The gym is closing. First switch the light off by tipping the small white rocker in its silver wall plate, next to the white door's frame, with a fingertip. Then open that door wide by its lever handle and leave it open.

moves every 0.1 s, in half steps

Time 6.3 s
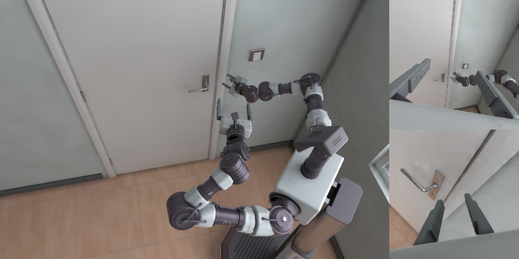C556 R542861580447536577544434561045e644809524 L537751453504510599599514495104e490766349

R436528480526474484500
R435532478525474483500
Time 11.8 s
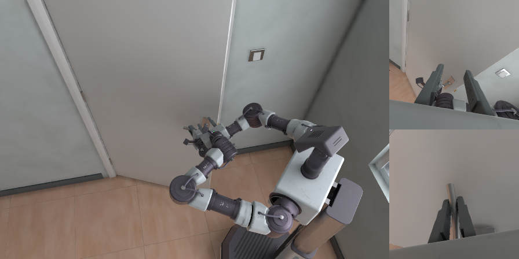C556 R492883510460530587499405532016e574833493 L510815474462534586582470548045e489784375

R473496425503512519500 L491534505498492491500
R480496448502510514500 L493526504500492494500
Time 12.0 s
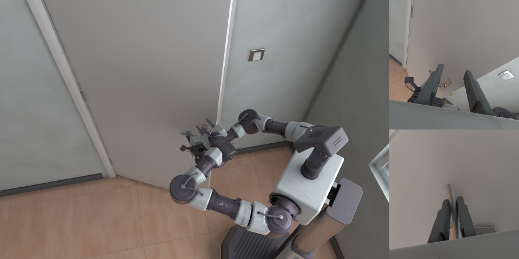C556 R490883503462528588504405532017e569835486 L508818475461536585581468550045e489786376

R486496464502508511500 L498518504499494496500
R494496484 L504508504
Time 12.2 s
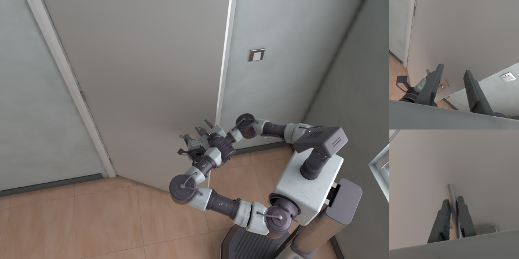C556 R488883497465526590507405531017e566836481 L507821475460537584578466553045e490787378

hold
R501496504
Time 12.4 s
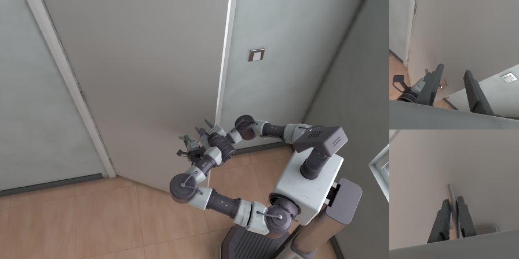C556 R487883496465526590507405531017e566837480 L507822475459538583578466553045e490787378

hold
L504498499
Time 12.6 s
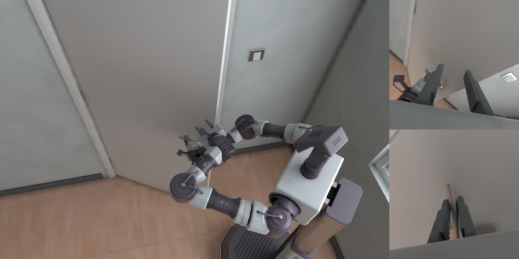C556 R487883496465526590507405531017e566836480 L507822476459538583578466553045e490787378

R501496501501500507523
hold
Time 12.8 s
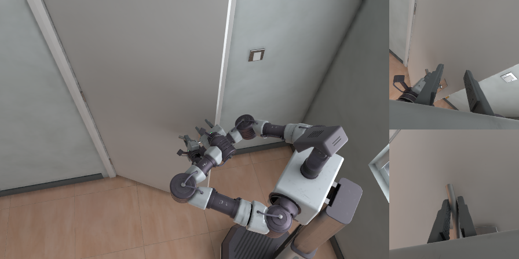C556 R487883496465526590508405531018e566836481 L507822476459538583578467553045e490787378

hold
hold
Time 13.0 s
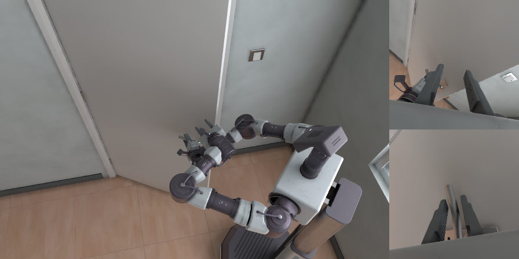C556 R487882497464525590510405530033e566836481 L507822476459538583578466553045e490787378

hold
hold
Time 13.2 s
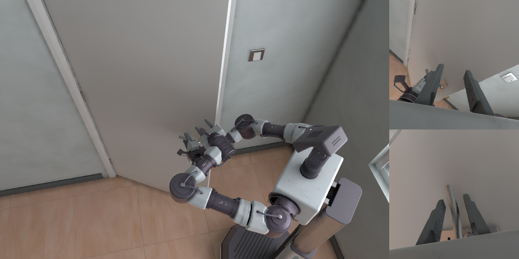C556 R487882497464525590510405530040e565836481 L507822476459538583578467553045e490787378

R501498499
hold
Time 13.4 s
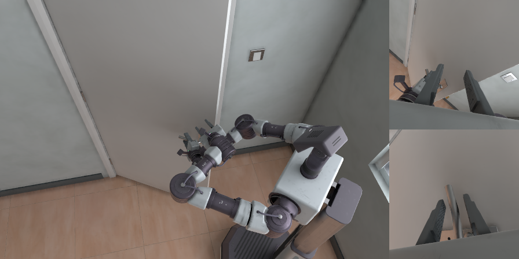C556 R487882497464525590510405530040e565836481 L507822476459538583578467553045e490787378

hold
hold
R508496488500500500503
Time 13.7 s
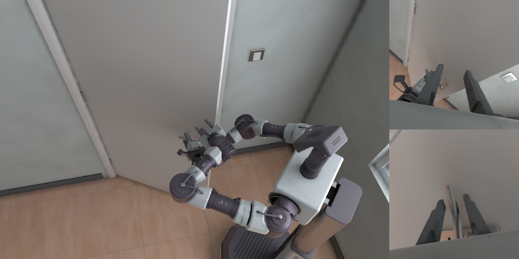C556 R487882497464525590510405530040e565836480 L507822476459538583578467553045e490787378

R516490470
R525488445500498500509
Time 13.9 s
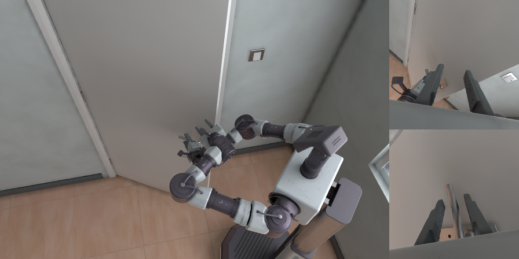C556 R488882494464525590510405530043e566837480 L507822476460538583578467553045e490787378

R538490423500496500500
R549510417500490500510 L503508500500498500500
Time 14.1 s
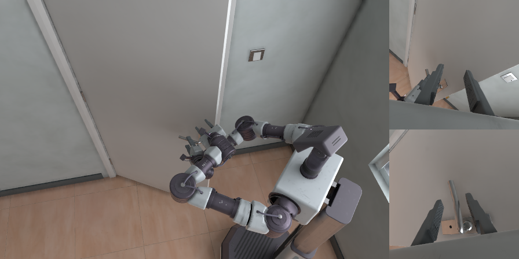C556 R492881486462525589510405531050e566839479 L507822476460538583578467553045e490787378

R559540431501484501500 L498528504497496497500
R560564453501480501510 L491556511496490493500
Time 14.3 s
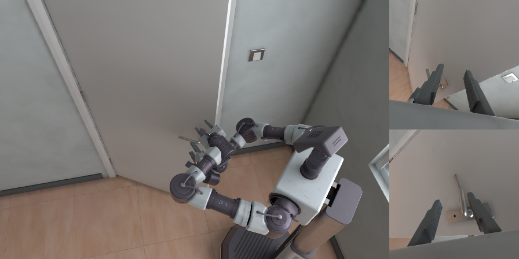C556 R497884478457525587508405531058e568842479 L507824476459538583577466554045e490789379

R561580472500480500500 L484580518495484488500
R562584485500480500509e512508511 L481594520495482486500
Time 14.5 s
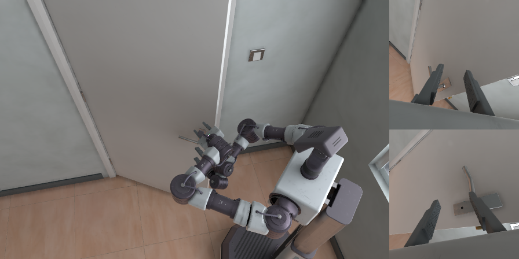C556 R502890475452525584507405531064e570844480 L505830477457541581574465557045e490795381

R568582489500478500500 L479600519494480484500
R575574494500478500506 L478600514492478483500e513556520
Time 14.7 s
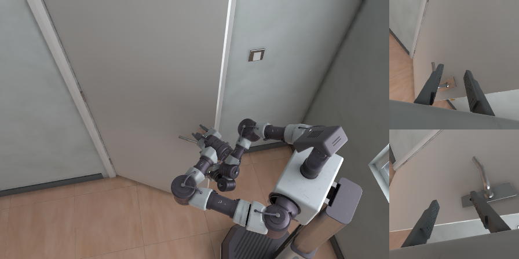C556 R510901474444524579504405532071e571844481 L502843480453546575566462565045e491803383

R581566497499480499500 L480596513492476483500
R586562500500482497503 L480598513492476483500
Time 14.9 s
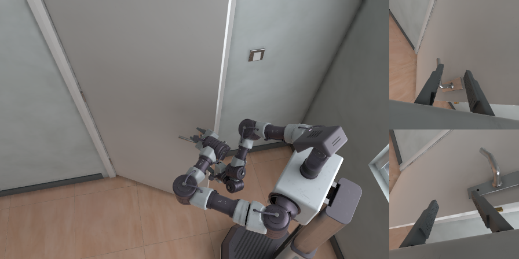C556 R519909473438524574501405532075e572844482 L499854482450551570557459571045e493808386

R589556506500484500500 L478598514492476483500
R582548507500486500500e520520501 L471596518492478483500
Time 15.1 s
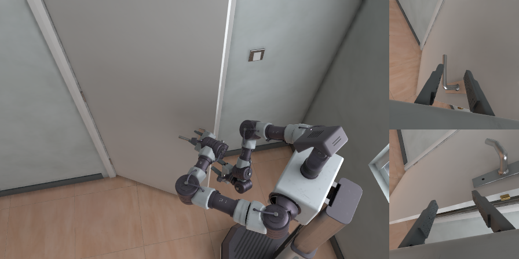C556 R528915474433524570499405532078e574846482 L497864484447556564548458577045e496813388

R565536506500490500500e523522501 L466592525494478484500
R541522503500494500500e517516501 L463578528494480487500
